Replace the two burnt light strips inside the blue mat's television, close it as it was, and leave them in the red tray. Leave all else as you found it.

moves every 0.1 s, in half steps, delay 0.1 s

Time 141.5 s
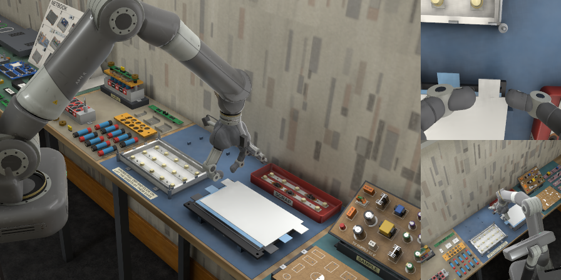C530 R516707566500600500575500566033t500471657i530624657m500527660r470625657e449578525

hold
hold
R498518500
R498536500
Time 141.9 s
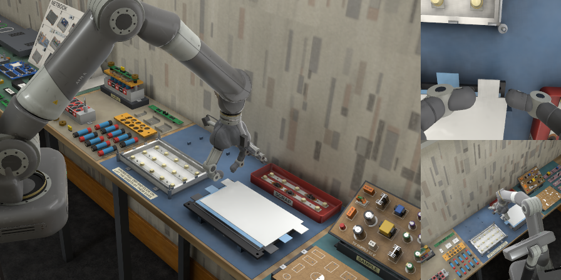C530 R516707567500600500574500567033t500471657i530624657m500527660r470625657e449578525

R500534500
R500520500500498498500
hold
hold
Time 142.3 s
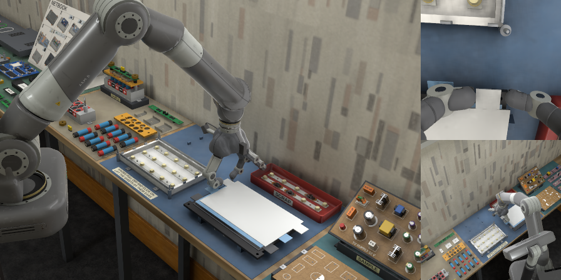C530 R516714567500600500574500568033t500471657i530624657m500527660r470625657e452581526

hold
R502500498t500503500m500495500
hold
Rt500503500m500495500
Rt500503500m500495500
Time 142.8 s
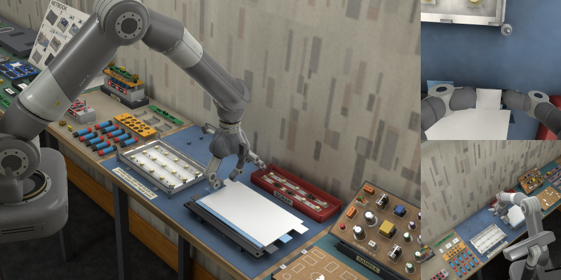C530 R516714566500600500574500568028t500472658i530624657m500524660r470625657e452581526

Rt500503500m500495500
Rt500499500m500499500
Rt500502498i500498502m500495497r500498502
R500498498i500496504r500496504
R500488498504500504500t500504499i500495504m500495498
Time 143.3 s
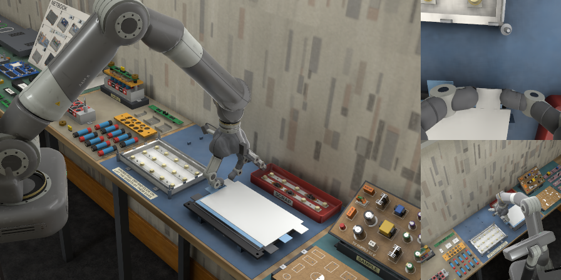C530 R516713566500600500574500568023t500473658i530624657m500520660r470625657e452581526

R498476500508500508500i500497503
R482478506508500506500
R460488516506500504500t500503499i500498502m500495499
R436494532i500499501m500495498
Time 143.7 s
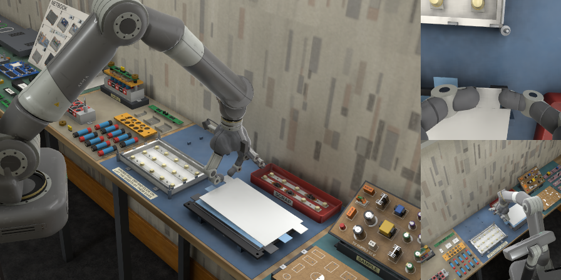C530 R513710567496600505574499568021t500475658i530620661m500519660r470621660e450578523

R424498546500500502500i500500499
R424498560
R430500568
R432500572
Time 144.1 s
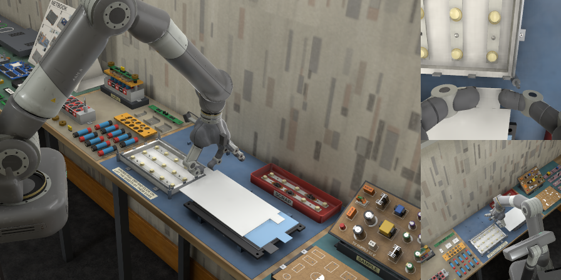C530 R499709577496600505574500568020t500475658i530617664m500519660r470621660e445575526

R434500574
R434500574
R432500572
R432498572
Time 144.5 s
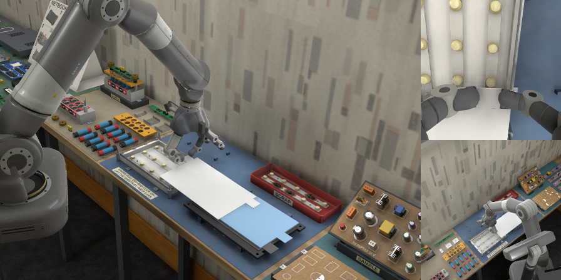C530 R484709593495600505574500568020t500475658i530615665m500519660r470621660e439574534

R434498572
R434500572
R434500572
R434500572
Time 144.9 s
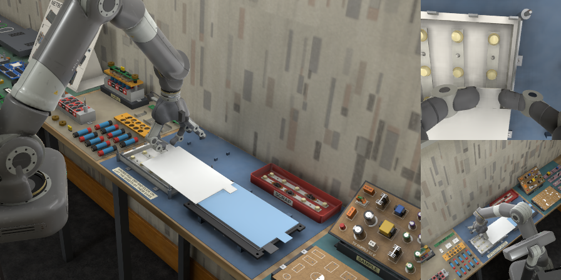C530 R469709609495600505574500568020t500475658i530615665m500519660r470621660e434575543

R436500570
R448500556
R464500540
R482498520
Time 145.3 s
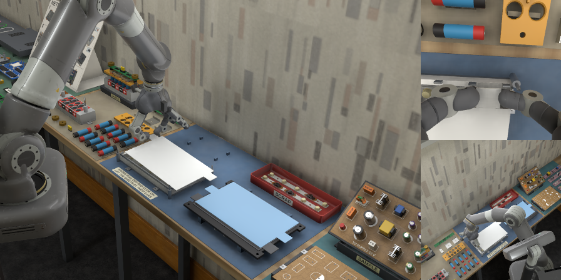C530 R456709624495600505574500568020t500475658i530615665m500519660r470621660e430577551

hold
hold
hold
R500506500500502498500
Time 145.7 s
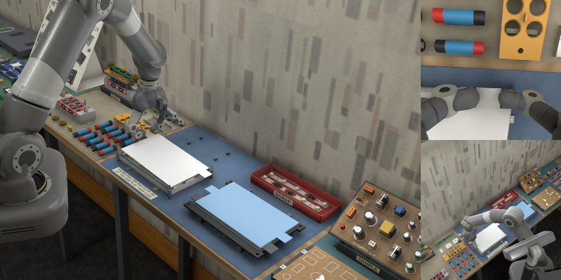C530 R453709627495600505574500568020t500475658i530615665m500519660r470621660e429577552

R500512498496504496500
R500518498494502494500
R500518502494500494500
R500516500494500496500
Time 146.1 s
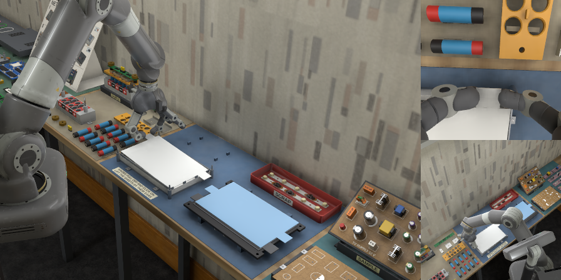C530 R454712627498600503575500566020t500475658i530615665m500519660r470621660e428578555

R500514500
R500508500
hold
hold
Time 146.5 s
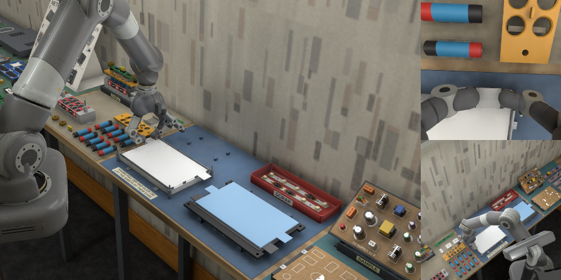C530 R454715627500600500575500566020t500475658i530615665m500519660r470621660e428580557

R500500500i500505496m500497499
Rt500501500i500502499m500499500
Rt500499500i500501500m500501500
Rt500497500m500502500
Rt500496500i500499501m500504500
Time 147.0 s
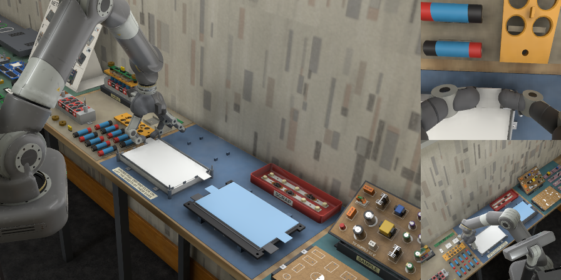C530 R454715627500600500575500566020t500475658i530616664m500519660r470621660e428580557

Rt500495500m500505500
Rt500496500i500505496m500506500r500502498
Rt500499500i500507494r500503498
Ri500507494r500503497
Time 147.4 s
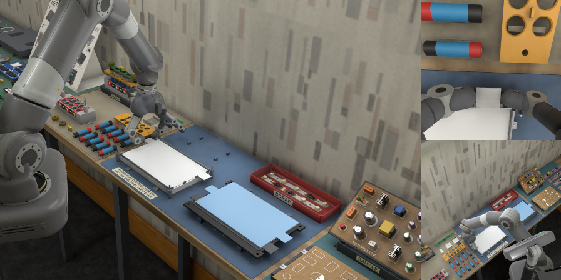C530 R454715627500600500575500566031t500470658i530617664m500524660r470621660e428580557

Rt500501500i500505495m500502500r500502498
Ri500505496m500502500r500501499
Rr500504496
hold
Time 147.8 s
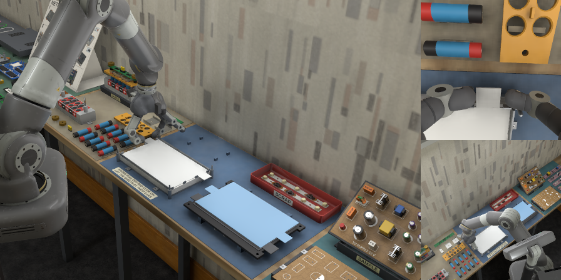C530 R454715627500600500575500567032t500471658i530619662m500526660r470621660e428580557

Ri500505496
Rr500504496
Ri500502498m500501501
R500492498
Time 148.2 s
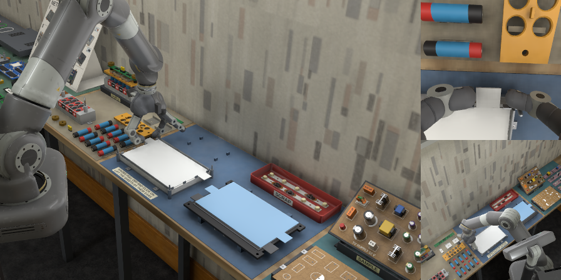C530 R454715627500600500575500567032t500471658i530624658m500527660r470622660e428580557

R502482496
R514464482
R528450462m500499500
R548462436
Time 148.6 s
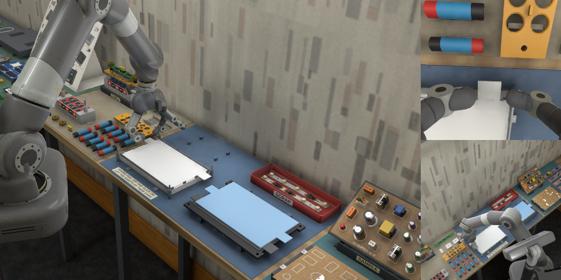C530 R455709624500600500574500567033t500471658i530624657m500527660r470622660e427576552

R557482420
R563494414
R565498412
R567500410
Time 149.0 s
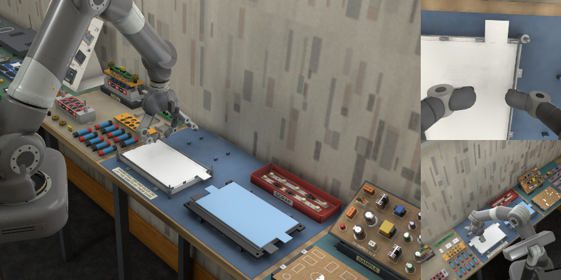C530 R469705607500600501575500567032t500471658i530624657m500527660r470622660e430571541

R565500412
R565500412
R565500412
R565500410
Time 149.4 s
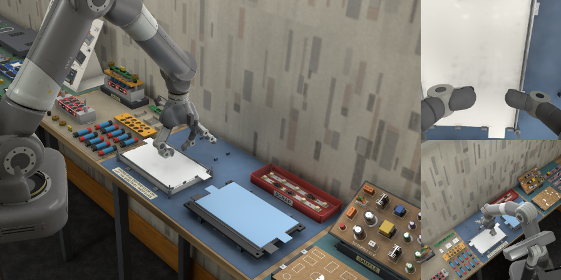C530 R483705587500600501575500567032t500471658i530624657m500526660r470622660e433570532

R565500410
R565500414500498500500
R561500418
R554500428
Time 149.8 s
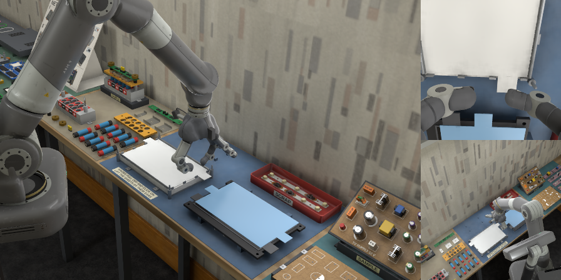C530 R496705570500600501574500567032t500471658i530624657m500526660r470622660e437570526

R542500444
R522506468
R506512490
hold
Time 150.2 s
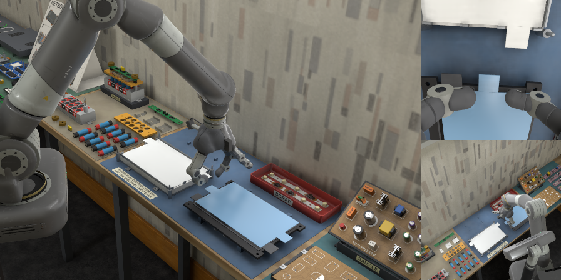C530 R505705557499600501574500567032t500471658i530624657m500526660r470622660e441571521

hold
hold
R498522500
R498542502
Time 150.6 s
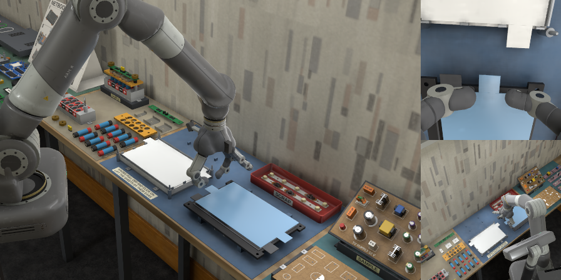C530 R505706557500600501574500567032t500471658i530624657m500526660r470622660e441571521

R500538502
R500520500500500498500
hold
R500502500
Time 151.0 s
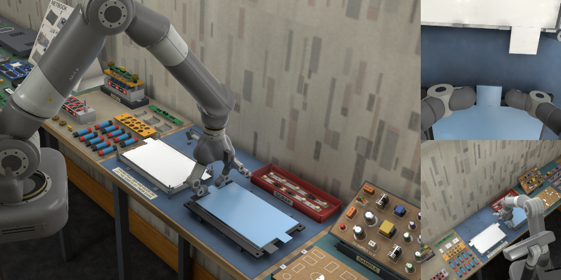C530 R505714557500600500574500567032t500471658i530624657m500526660r470622660e445574523

hold
hold
R502498498t500504500m500495500r500503497
Rt500505500
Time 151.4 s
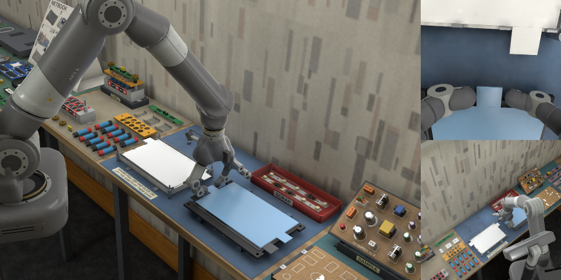C530 R505714557500600500574500567032t500471658i530624657m500526660r470622660e445574523

Rm500494499
Rt500504500m500494500
Rt500499500m500495500
Rt500501499i500498502m500495498r500502498
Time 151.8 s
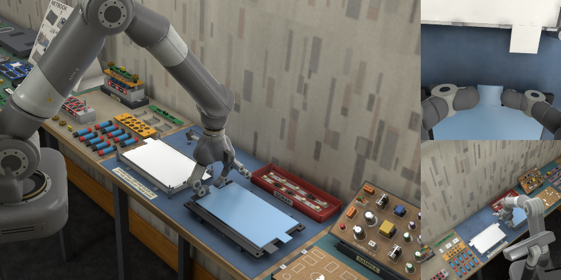C530 R505714557500600500574500567022t500475658i530624657m500521661r470621660e445574523

Rt500501498i500495504r500501499
R500500500t500504498m500495497r500500499
R500494500500500502500r500500499
R498488502502500502500i500496503m500496499r500501499
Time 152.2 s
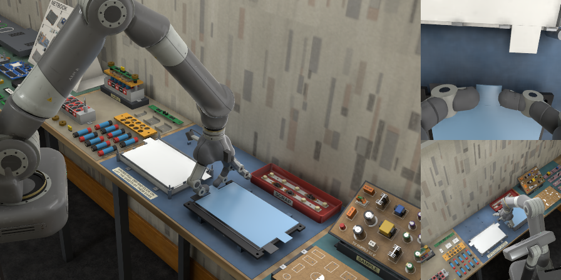C530 R505714557500600500574500567020t500475657i530620661m500519659r470618663e445574523

R480488512
R458492528502500502500
R438496550t500504499i500498502
R426500566
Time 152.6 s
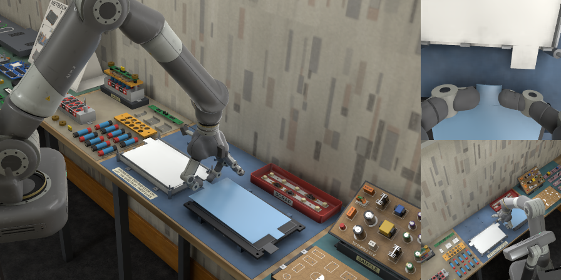C530 R499712562499600502574500567020t500475657i530617663m500519660r470616664e442572523

R422500575
R425500578
R427500580
R427498580
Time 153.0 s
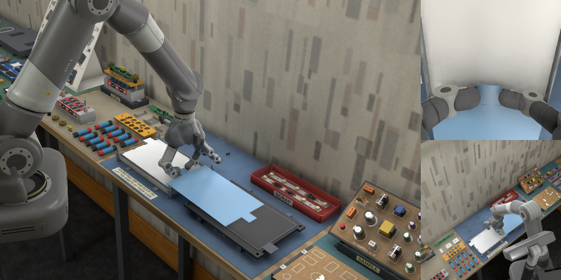C530 R480712581499600502574500567019t500476658i530616665m500519660r470616664e434570532

R427498580
R427500580
R429500580
R429500580
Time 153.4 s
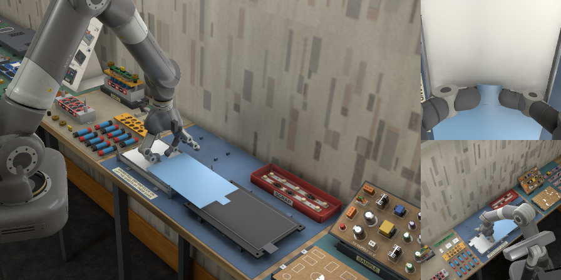C530 R464712599499600501574500567019t500476658i530616665m500519660r470616664e428571540

R429500580
R429500578
R442500564
R456498546
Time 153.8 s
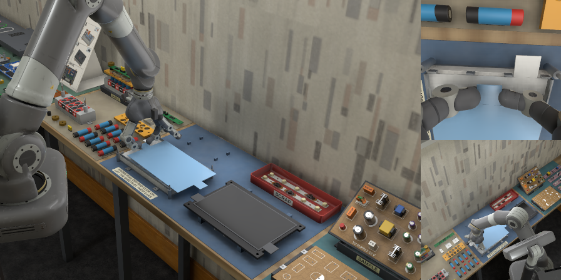C530 R449712615499600501574500567019t500476658i530616665m500519660r470616664e424573549

R478498524
R494500506
hold
hold
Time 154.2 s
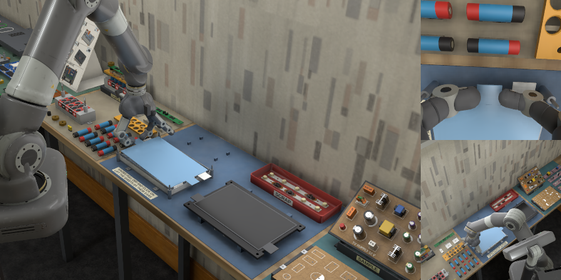C530 R446712619499600502574500567019t500476658i530616665m500519660r470616664e423573551

R502500500
R502502500
R502510500498500498500
R500514500496500496500
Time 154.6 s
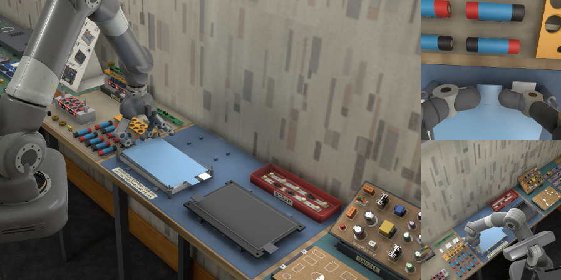C530 R446712618499600502574500567019t500476658i530616665m500519660r470616664e423573551

R500510500
hold
hold
hold
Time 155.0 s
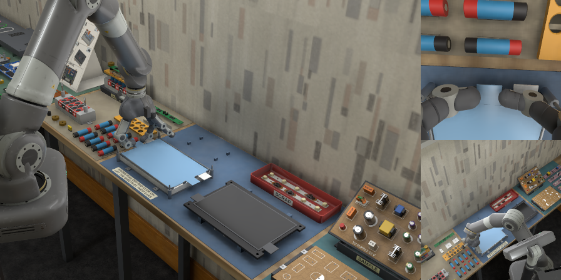C530 R446714618500600500574500567019t500476658i530616665m500519660r470616664e423575553

Rt500502499m500497499r500502499
Rt500501500m500499500r500501500
Rt500498500m500502500
Rt500497500m500503500
Rt500495500m500505500
Rt500494500i500502498m500507500r500502498
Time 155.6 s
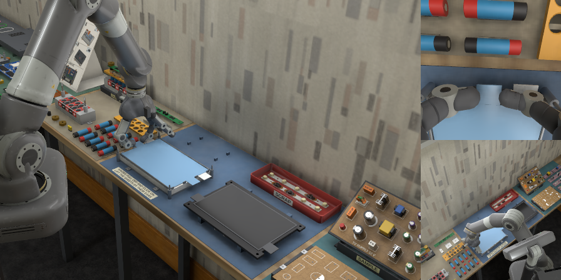C530 R446714619500600500574500567022t500475658i530616665m500520660r470617664e423575553

Rt500494500i500506495r500505496
Rt500498500i500507494r500506495
Rt500501500i500506495m500501500r500505496
Ri500504496r500505495
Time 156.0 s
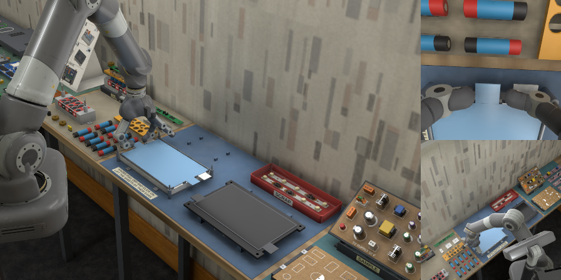C530 R446714618500600500574500567034t500469658i530620661m500526660r470619662e423575553

Rr500504496
hold
Ri500501499
hold
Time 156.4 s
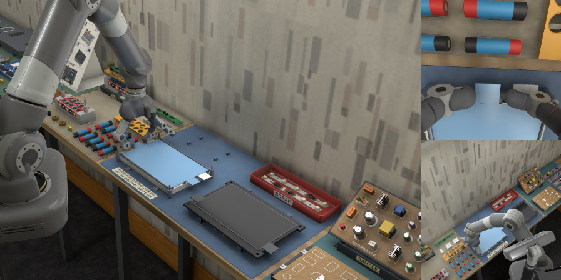C530 R446714618500600500574500567032t500471658i530624657m500527660r470620661e423575553

Ri500501500
R500496500
R500488500
R506476492500490500500
R516460478500472500500
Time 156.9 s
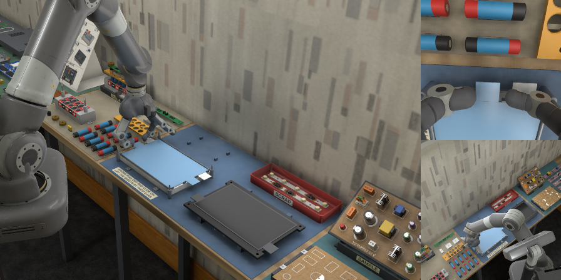C530 R446712618500600500573500568032t500471658i530625657m500527660r470620661e422574552

R524458462500456500500
R532472452500442500500
R536488446498432500500
R540496444498428500500
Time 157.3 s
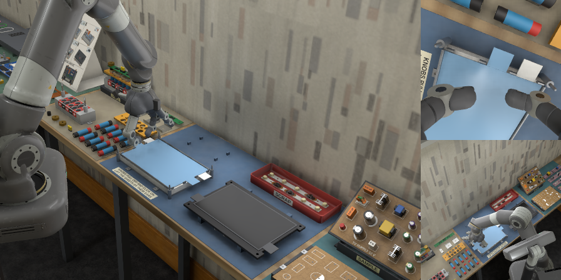C530 R453705608501600500536499593032t500471658i530625657m500527660r470620661e424569541

R540500442498428500500
R538500442500428502500
R540500444500426500500
R540500442500426500500
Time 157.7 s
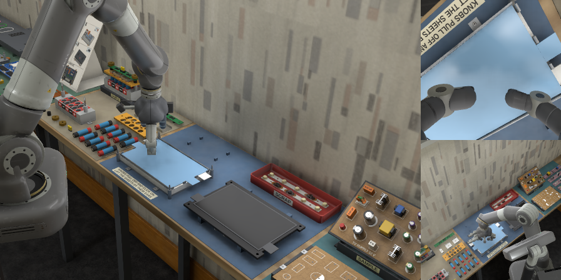C530 R461705597500600501487499599032t500471658i530625657m500527660r470620661e428568534

R538500442498428500500
R538500442498428500500
R540500444500428500500
R540500444500426500500
